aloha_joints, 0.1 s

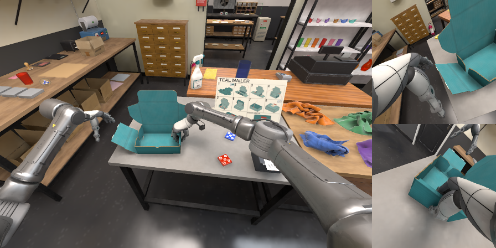R joints 68 16 -67 57 99 -58 -55, 691 65 27, 0 0 -100, -11 99 0, 3, tips 18 44 131, 24 63 134, 6 63 133, -11 63 130. L joints 19 47 -2 105 50 -79 22, 638 438 143, -2 -19 -98, -100 2 2, 104, tips 8 17 130, 25 -120 131, 7 -119 132, -11 -119 128. Torso joints 809. Base. Head 3 42. Camera 137 6 663, 74 4 -68, 5 -100 0
[0.332, 0.828, -0.042, 1.832, 0.880, -1.370, 0.390, 1.00, 0.008, 0.017, 0.130, 0.025, -0.120, 0.131, 0.007, -0.119, 0.132, -0.011, -0.119, 0.128, 1.178, 0.283, -1.167, 0.996, 1.730, -1.006, -0.966, 0.03, 0.018, 0.044, 0.131, 0.024, 0.063, 0.134, 0.006, 0.063, 0.133, -0.011, 0.063, 0.130, 0.809, 0.000, 0.000, 0.000, 0.051, 0.740]

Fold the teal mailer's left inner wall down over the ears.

[0.323, 0.819, -0.053, 1.777, 0.882, -1.323, 0.335, 1.00, 0.008, 0.017, 0.129, 0.025, -0.108, 0.135, 0.007, -0.108, 0.135, -0.011, -0.108, 0.131, 1.175, 0.273, -1.168, 0.977, 1.730, -1.005, -0.977, 0.00, 0.016, 0.069, 0.119, 0.023, 0.047, 0.127, 0.006, 0.058, 0.130, -0.011, 0.060, 0.129, 0.808, 0.000, 0.000, 0.000, 0.051, 0.740]
